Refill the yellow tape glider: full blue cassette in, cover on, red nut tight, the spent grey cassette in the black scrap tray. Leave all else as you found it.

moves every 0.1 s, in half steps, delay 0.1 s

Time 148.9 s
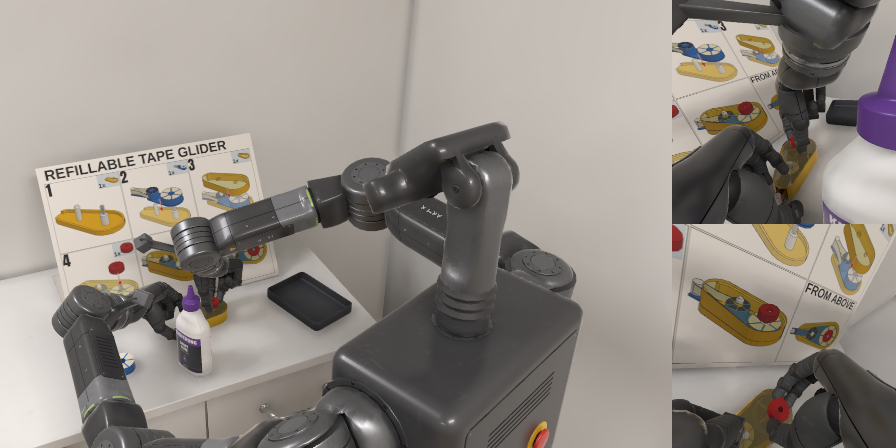C531 R453711531500600501510499599018t516530624i524563625m506562625r490540564l479539557e526644521 L442714514555581519493528404019t515477624i515429626m506456574r490460566l479461560e446692415

R503498500497384500500
R503498500497382500500r500500497
R503498500499388502500r500501497l500500498 Li499503499
R502498497502402501500e555496524
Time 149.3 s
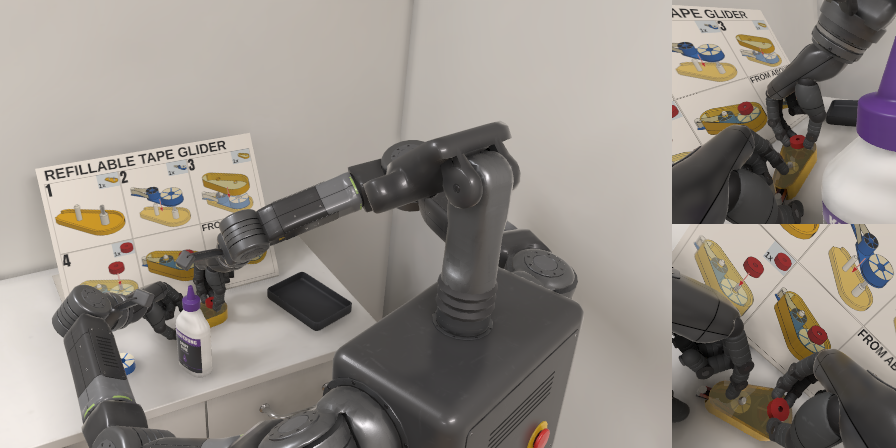C531 R453711531500600500427500568018t516530624i524563625m506562625r490540560l479540554e547641534 L442714515555581519493528404019t515477624i515430626m506456574r490460566l479461560e446692414

R501498498500416500500r500501497l500501498
R500498500499428502500t501512497i498493498m500494498r500500499e520496507
R500498500499454502500t500504499i499498499m500498499l501500500
R500498500499480502500t500499500i500501500m500501500r500500502l500499501 Li499502500
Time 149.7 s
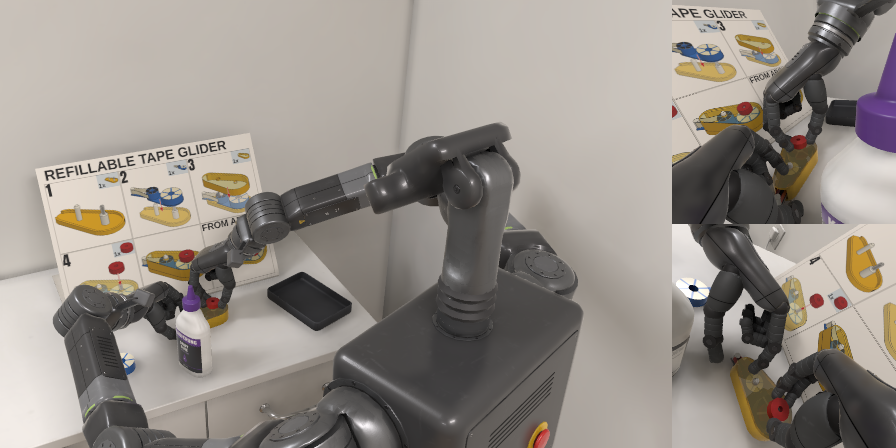C531 R454711531500600500402500522018t516530624i524563625m506562625r490541557l479541552e552640536 L442714515555582519492528404018t515477624i515430625m506456574r490460566l479461560e446692415

Ri501501500
R501498498498508499500t500498500i500502500m500502500r500500501
R501498498500532497500t500498500i500502500m500503500e494502498
R501498498501558498500t499494500i500506500m500507500r500500501l500500501e490512497
